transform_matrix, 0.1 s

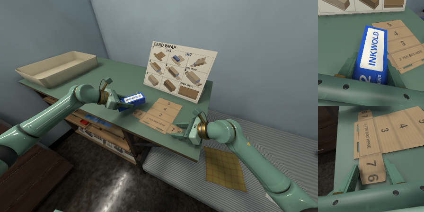R 495 -16 16, 27 77 -58, 95 -32 0, 55. L 594 253 65, 53 -62 -58, -77 -64 -1, 55. Base. Camera 200 15 456, 70 13 -70, 18 -98 0
right matrix: 0.187 0.946 0.265 0.495 0.549 -0.325 0.770 -0.016 0.814 0.001 -0.580 0.016; gripper: 0.055
left matrix: 0.361 -0.767 0.530 0.594 -0.452 -0.641 -0.620 0.253 0.816 -0.015 -0.578 0.065; gripper: 0.055
base: 0.000 0.000 0.000

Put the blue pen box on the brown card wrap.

right matrix: 0.194 0.942 0.274 0.488 0.541 -0.336 0.771 -0.014 0.818 -0.002 -0.575 0.017; gripper: 0.051
left matrix: 0.288 -0.862 0.417 0.584 -0.503 -0.507 -0.700 0.229 0.815 -0.009 -0.579 0.063; gripper: 0.044
